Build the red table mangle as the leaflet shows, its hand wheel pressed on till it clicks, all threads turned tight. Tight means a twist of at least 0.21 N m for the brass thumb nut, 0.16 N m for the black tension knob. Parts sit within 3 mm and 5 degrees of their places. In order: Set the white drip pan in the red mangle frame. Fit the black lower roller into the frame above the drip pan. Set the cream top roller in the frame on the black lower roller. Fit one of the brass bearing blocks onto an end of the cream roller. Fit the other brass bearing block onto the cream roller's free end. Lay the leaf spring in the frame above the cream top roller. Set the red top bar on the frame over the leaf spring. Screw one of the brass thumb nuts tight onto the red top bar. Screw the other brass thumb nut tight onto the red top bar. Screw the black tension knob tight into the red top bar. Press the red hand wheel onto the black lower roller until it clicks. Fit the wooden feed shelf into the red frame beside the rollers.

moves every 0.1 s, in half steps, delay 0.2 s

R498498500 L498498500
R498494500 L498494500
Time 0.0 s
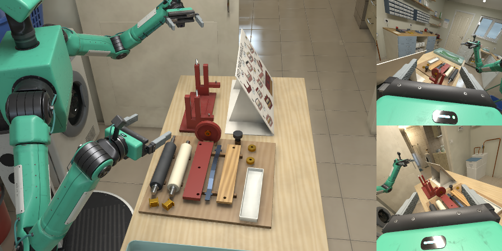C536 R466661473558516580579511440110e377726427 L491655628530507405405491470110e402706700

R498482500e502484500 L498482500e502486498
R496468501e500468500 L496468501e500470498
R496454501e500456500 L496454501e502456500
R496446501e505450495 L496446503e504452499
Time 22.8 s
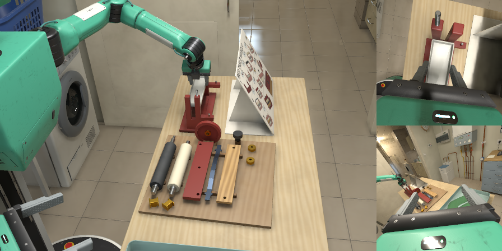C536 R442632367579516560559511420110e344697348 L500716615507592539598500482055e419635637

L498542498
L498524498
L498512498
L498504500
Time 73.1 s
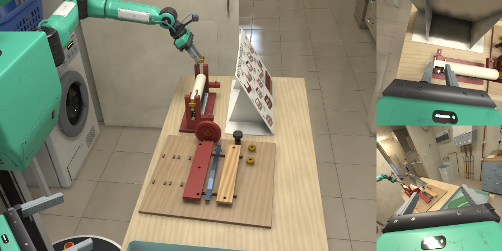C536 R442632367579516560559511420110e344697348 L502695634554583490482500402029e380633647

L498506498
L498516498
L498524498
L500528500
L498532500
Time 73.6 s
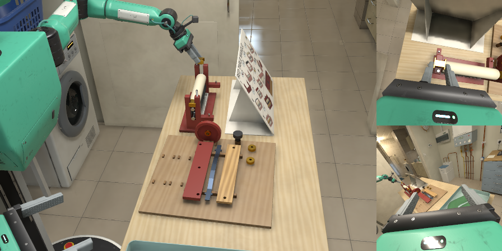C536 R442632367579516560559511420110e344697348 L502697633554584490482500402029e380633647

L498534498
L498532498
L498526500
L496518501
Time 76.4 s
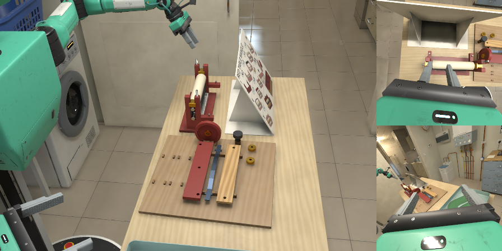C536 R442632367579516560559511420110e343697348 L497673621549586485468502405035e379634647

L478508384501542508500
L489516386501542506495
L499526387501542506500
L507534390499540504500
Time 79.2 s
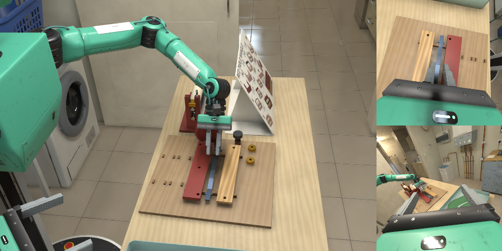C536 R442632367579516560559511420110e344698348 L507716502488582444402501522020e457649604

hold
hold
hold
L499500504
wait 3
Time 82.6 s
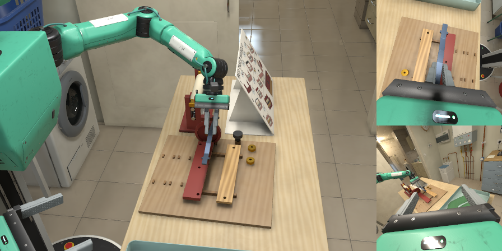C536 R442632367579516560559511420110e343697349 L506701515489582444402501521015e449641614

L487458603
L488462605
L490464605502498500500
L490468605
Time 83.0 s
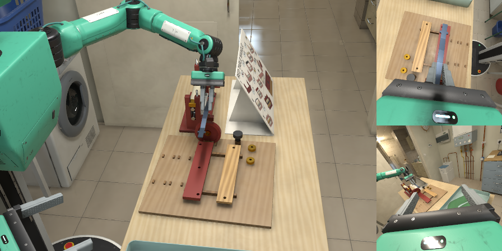C536 R442632367579516560559511420110e343697348 L504691536489581443402501520015e437637626

L488472605
L486476607e454488527
L486480609500498502500e453488525
L488482607e457492521
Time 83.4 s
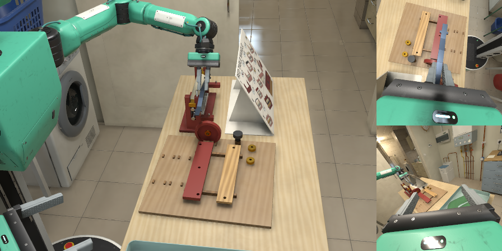C536 R442632367579516560559511420110e343697348 L502685558490582444402501519015e425635634

L488484607500498500500e462496518
L488488607e466496515
L488494605
L489512587
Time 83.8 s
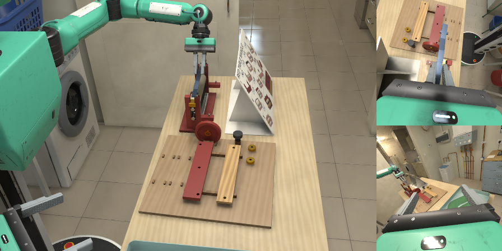C536 R442632367579516560559511420110e343697348 L500682580490582443402501518015e415633639

L492532564
L495542535
L496540517
L497530507
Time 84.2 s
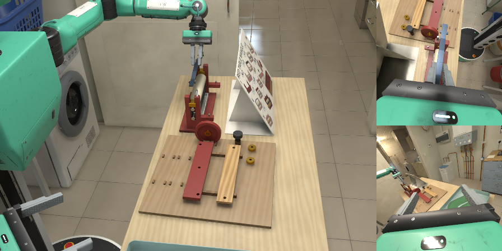C536 R442632367579516560559511420110e343697348 L498684599490582443402501518015e410633641

L496522503
L498516500
L498512498
L498508498
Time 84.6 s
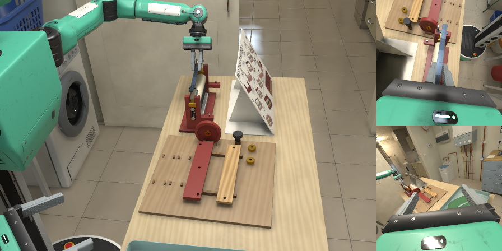C536 R442632367579516560559511420110e344697348 L498692602490582443402501518015e410635641

L498504498
L498500500
hold
hold
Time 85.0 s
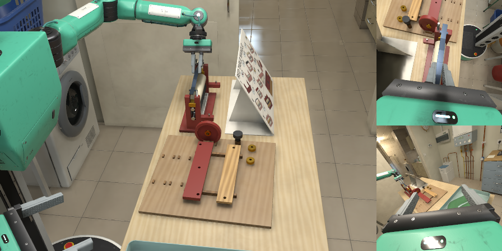C536 R442632367579516560559511420110e344697348 L498694602490582443402501518015e411635640

hold
hold
hold
L497496496
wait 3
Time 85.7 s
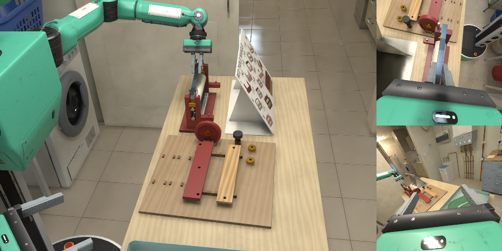C536 R442632367579516560559511420110e343697348 L498694601490582443402501518015e411635640

L496506501
L496516501500498500500
L496524501
L498522498
L498522498
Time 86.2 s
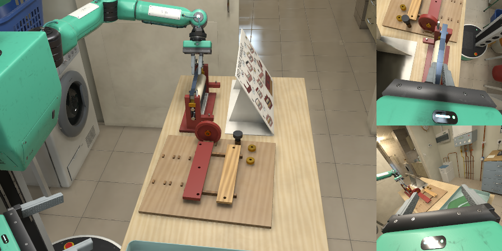C536 R442632367579516560559511420110e343697348 L497696601490582443402501517015e411635640

L498518500
L498516500
L498512500
L498506500
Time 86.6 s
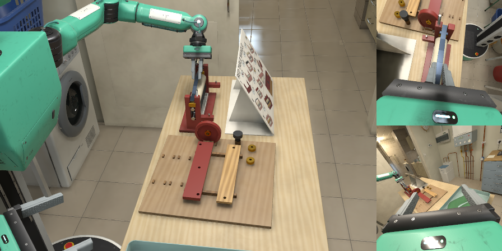C536 R442632367579516560559511420110e343697348 L498702601491582443401501517015e412636640

hold
hold
L498496498502500500511
hold
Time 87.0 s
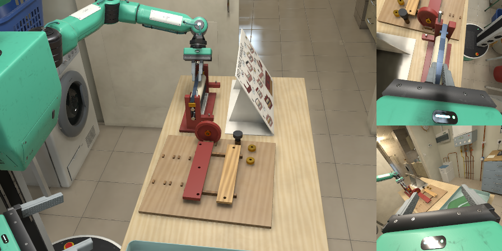C536 R442632367579516560559511420110e343697348 L498703601490581443401500517015e412637640

hold
hold
L498498500
hold
hold
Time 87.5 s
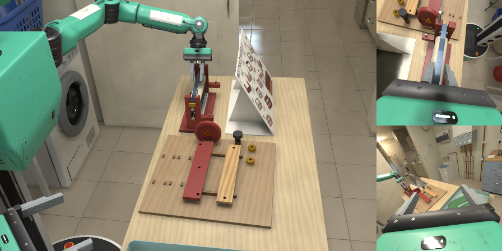C536 R442632367579516560559511420110e343697348 L498703601490582443401500517026e412637640

hold
L498480500
L498460498
L497438490
L496430476500502500507
L498440450
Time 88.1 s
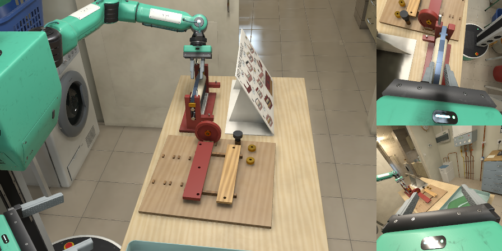C536 R442632367579516560559511420110e343697348 L498699601491582443401500517026e411636640

L498462421498502500509
L497480399e519492495
L496492393498500500507
L495494389
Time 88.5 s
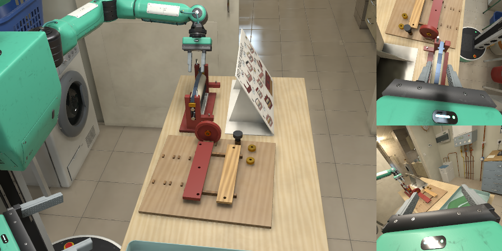C536 R442632367579516560559511420110e343697348 L497688592490582443402500518039e411635640

L493500392498502500506
L493506392
L495514391498502500507
L496520393
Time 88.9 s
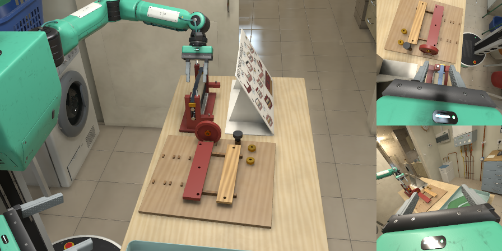C536 R442632367579516560559511420110e343697348 L497687569489581443402500519052e417634638

L496528395500500498505e554504469
L494534398500500498500e555508465
L495540402498502498504e557516461
L493548404498502500500
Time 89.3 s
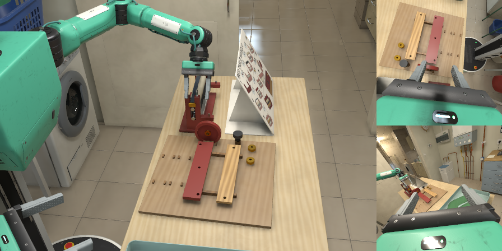C536 R442632367579516560559511420110e343697348 L496692546489581443402500520064e427636633

L496552408
L496552406
L496550410
L496548420e549522450
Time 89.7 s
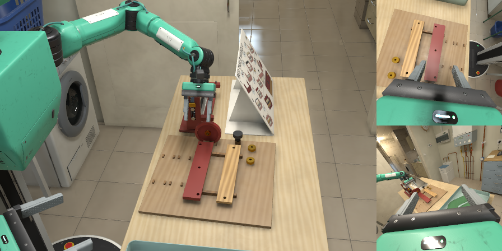C536 R442632367579516560559511420110e343697349 L496702526488581443402500521068e439640624

L496544436498502498500e540522455
L495538456e527518467
L496536474
L498530488
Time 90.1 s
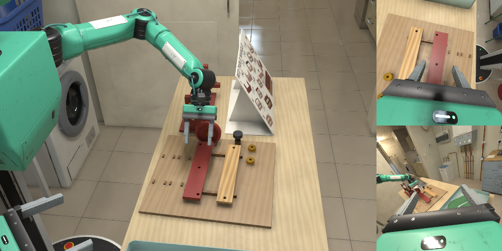C536 R442632367579516560559511420110e343697349 L495712509488581442402500521068e449645614

L497522496
L498516500
L498512500
L498510500
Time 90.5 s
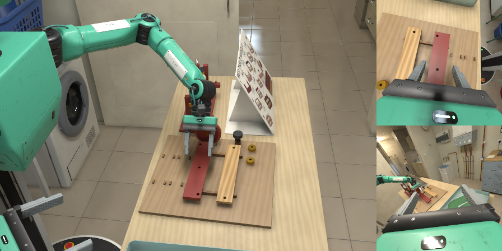C536 R442632367579516560559511420110e343697348 L495719505488580442402501521068e451648611

L498506500
hold
hold
hold
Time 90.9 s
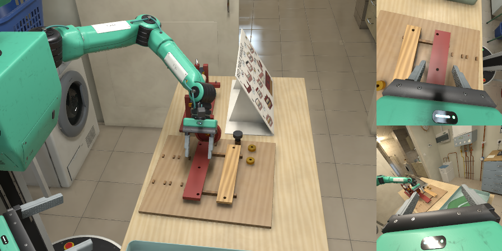C536 R442632367579516560559511420110e343697348 L495721505488580442402501522068e451649610

hold
L498498502
L501498504
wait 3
L498516502
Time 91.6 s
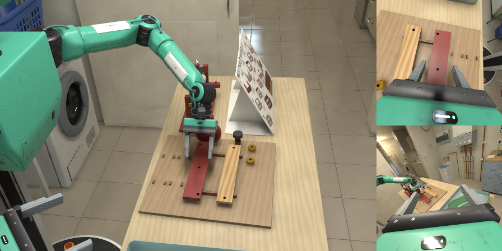C536 R442632367579516560559511420110e343697348 L495721505488580442402501521068e451649611

L496536501
L496556501502500502500
L498562500
L498552502
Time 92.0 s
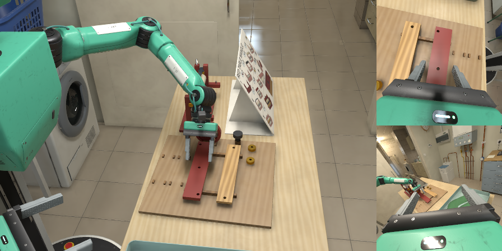C536 R442632367579516560559511420110e343697348 L495726505488580442402500521068e451651610

L498534502
L498516500
hold
L498498502
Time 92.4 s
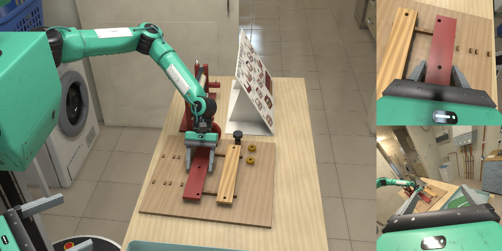C536 R442632367579516560559511420110e343697348 L495736505487581442402499521068e452656607

L498498502500500498478
hold
hold
hold
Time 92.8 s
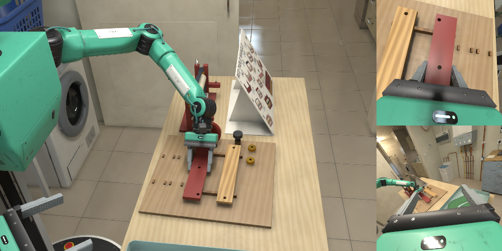C536 R442632367579516560559511420110e343697348 L495736505488581442402500521058e452657607

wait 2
L498480500
L498458500
L500426500e500464512
L501404504e498454516
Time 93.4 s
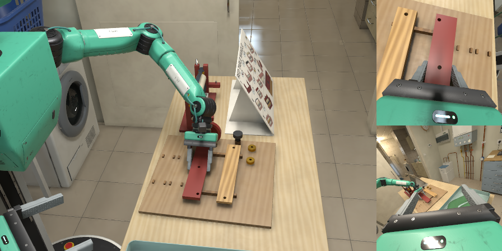C536 R442632367579516560559511420110e343697348 L495735505488581443402500521058e452656607

L502388512498500500500e493452521
L504388524e488452526
L508394539
L510402555
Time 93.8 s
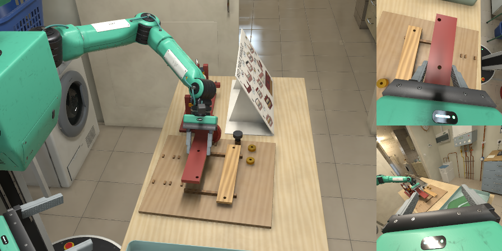C536 R442632367579516560559511420110e343697349 L495715506488581443402500521058e451648611

L513412571498498500500
L515424585
L518438592500498500500
L519446598
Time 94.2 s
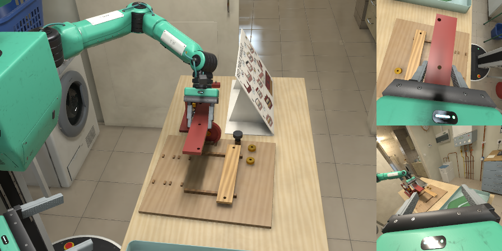C536 R442632367579516560559511420110e343697348 L498696518488581442402500521058e445640619

L516452603
L512456605500498500500e457482533
L507464608e456484531
L503470609e456490529
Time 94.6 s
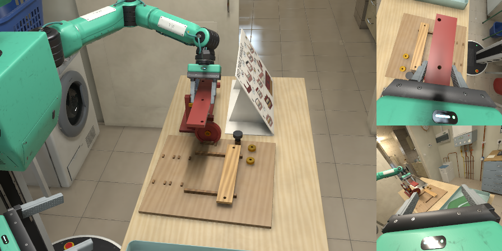C536 R442632367579516560559511420110e343697348 L501686539488581442402500520058e435636627

L497480612500498500500e456496527
L491488611e452494528
L485496612
L483502612500498500500
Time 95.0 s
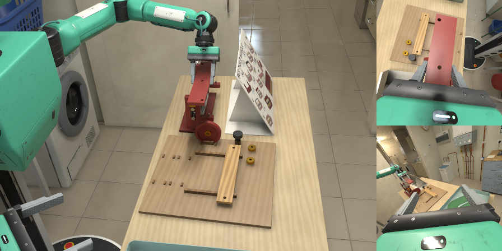C536 R442632367579516560559511420110e343697348 L502681562489581442402500519058e425634634

L479506611
L478508607
L478510596
L482512582500498500500
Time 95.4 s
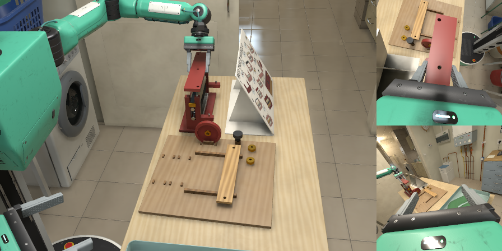C536 R442632367579516560559511420110e343697349 L498683585489581442402500518058e415633639

L485516561
L490520538
L493522519
L497520509
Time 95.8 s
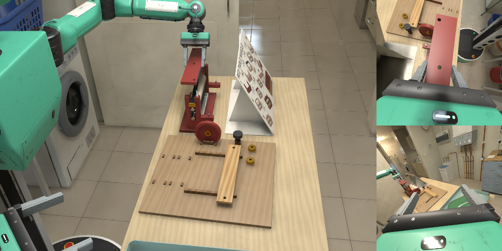C536 R442632367579516560559511420110e343697349 L495686600490581442402500518058e408634641

L496514503
L496508501
L496504501
L498502498
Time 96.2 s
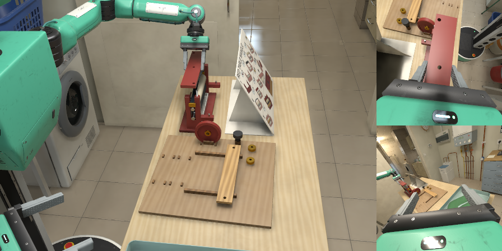C536 R442632367579516560559511420110e343697349 L495691602490581442402500518058e408634641

hold
hold
hold
hold
hold
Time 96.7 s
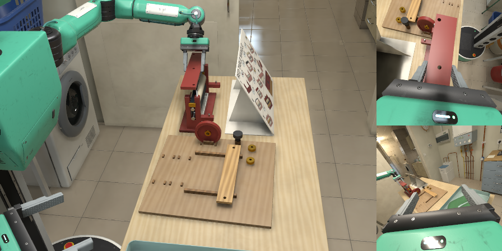C536 R442632367579516560559511420110e343697349 L495692602490581442402500518058e408634641

L496494499
hold
L498494498
L498494498
hold
L498494498
L502496498
L506498497
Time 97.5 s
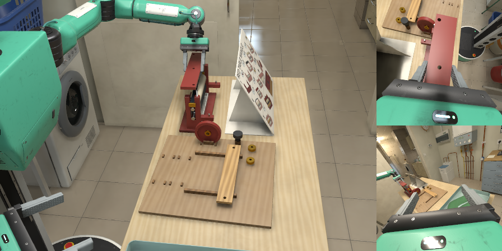C536 R442632367579516560559511420110e343697349 L495692602490581442402500518058e408634641

L508500497
L508500497
L506500497502500500500
L502502500
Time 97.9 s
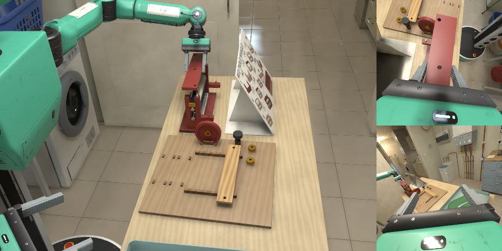C536 R442632367579516560559511420110e343697349 L497693602490581442402500518058e409635641

L500504500
L498506500
L498506498
L498506498
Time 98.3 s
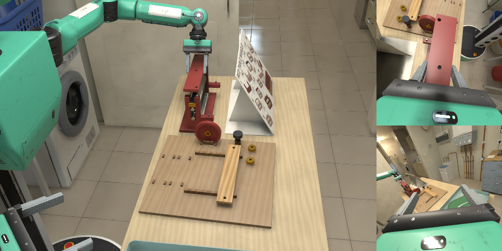C536 R442632367579516560559511420110e343697349 L498695602490581443402500518058e411635640

L498506498
L498506498
L498506500
L496504501
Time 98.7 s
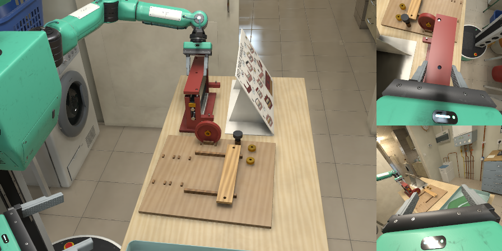C536 R442632367579516560559511420110e343697349 L498697602490581443402500518058e411636640

L496504501
L496506499
L498506498
L498506500
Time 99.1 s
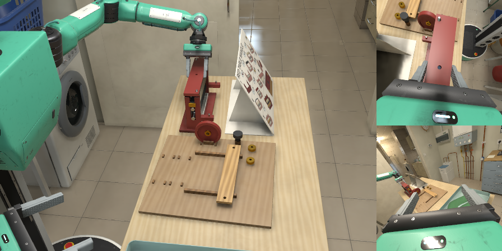C536 R442632367579516560559511420110e343697349 L497699602490581443402500518058e411636640

L498502500
hold
hold
L498494498500500500510
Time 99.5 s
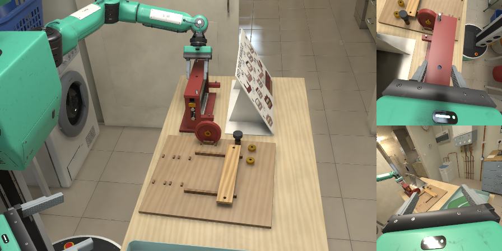C536 R442632367579516560559511420110e343697349 L498701602490581442402500518058e412636640

L498496498
hold
hold
L498498500
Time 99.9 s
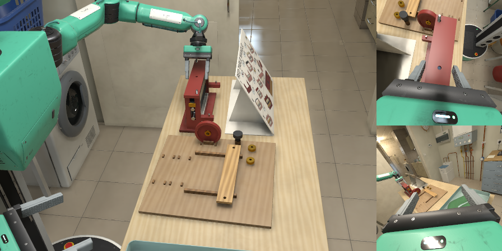C536 R442632367579516560559511420110e343697349 L497701601490581442402500518068e412636640

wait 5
L498500500
hold
hold
hold
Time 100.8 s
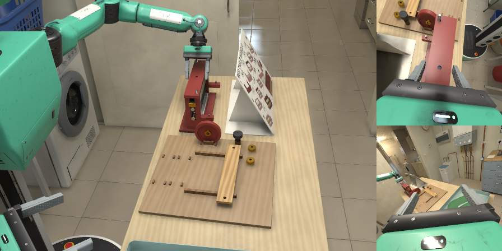C536 R442632367579516560559511420110e343697349 L498701602490581442402500518068e412637640

L498478500
L499460496
L502448484504496501500
L507448465509490505494
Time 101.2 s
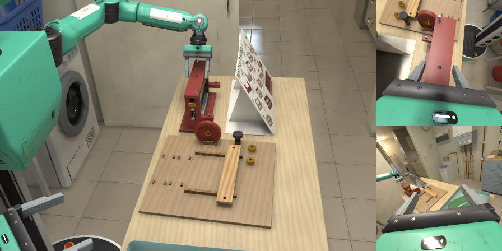C536 R442632367579516560559511420110e343697349 L498699602490581442402500518068e412636640

Re500502500 L515462437515482508500e521486493
L523478412520474511495
L527484399522470513500
L526486393524468512495
